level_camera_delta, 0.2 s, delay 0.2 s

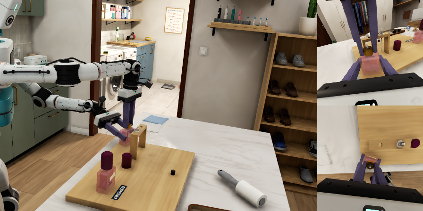R -94 481 1260, 0 100 0, -43 0 -90, 29. L -85 533 1253, 79 29 -55, -57 0 -82, 66. Camera 603, 3 29 96, 100 -9 0

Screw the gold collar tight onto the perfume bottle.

R500500500500566500490 L500500500500500500486
